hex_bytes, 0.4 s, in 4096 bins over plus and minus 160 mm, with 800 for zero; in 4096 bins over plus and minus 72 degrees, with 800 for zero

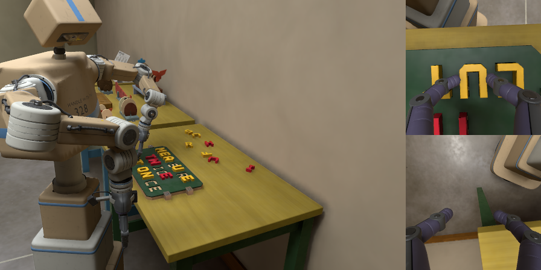R -193 599 756, 0 100 0, -30 0 95, 59, tips 0 -38 146, 0 37 146. L -302 685 1452, -30 94 -15, -46 -1 89, 34, tips 0 25 146, 0 -25 146. Base. Camera 701, 2 36 93, 100 -5 0

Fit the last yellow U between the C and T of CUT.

80080080080080080087B8008008008008008008027F67E3800800800A3B8008EC8288006DE83E800800800
